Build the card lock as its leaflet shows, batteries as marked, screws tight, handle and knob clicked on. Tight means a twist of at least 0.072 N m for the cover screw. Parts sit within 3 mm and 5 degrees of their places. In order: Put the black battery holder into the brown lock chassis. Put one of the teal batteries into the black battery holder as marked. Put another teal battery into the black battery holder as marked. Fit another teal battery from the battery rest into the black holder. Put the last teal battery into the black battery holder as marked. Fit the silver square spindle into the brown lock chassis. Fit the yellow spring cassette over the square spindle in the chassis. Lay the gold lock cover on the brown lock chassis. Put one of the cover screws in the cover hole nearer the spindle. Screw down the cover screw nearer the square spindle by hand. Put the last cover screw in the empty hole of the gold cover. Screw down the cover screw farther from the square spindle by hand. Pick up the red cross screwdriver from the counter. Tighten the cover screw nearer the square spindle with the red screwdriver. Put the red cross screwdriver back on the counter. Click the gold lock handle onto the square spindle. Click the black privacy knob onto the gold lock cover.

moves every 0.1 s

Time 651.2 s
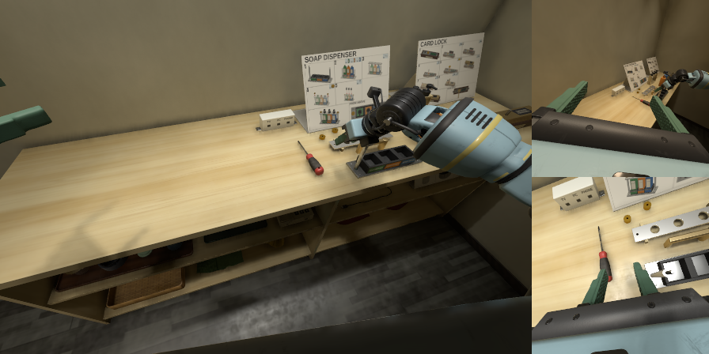C548 R562604382482580557596503527046e618564289 L423532314554506584583514445110e374588224 E493548

R465534516510498501500
R467533515509498501500
R475531511507498501500
R485528507505499500500
R495521503
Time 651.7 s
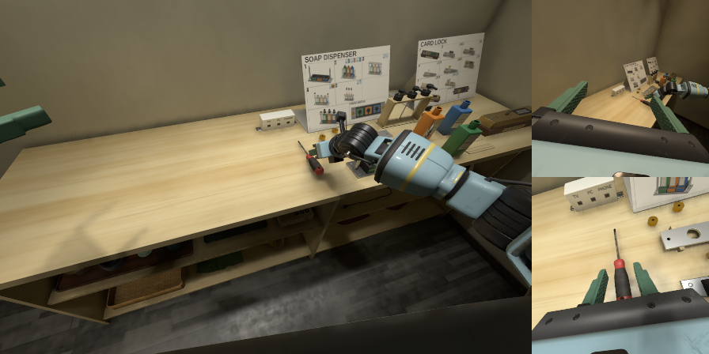C548 R547621389478571567595500531046e607575292 L423532314554506584583514445110e374588224 E493548

R499514501
R500507500
R500503499
hold
hold
hold
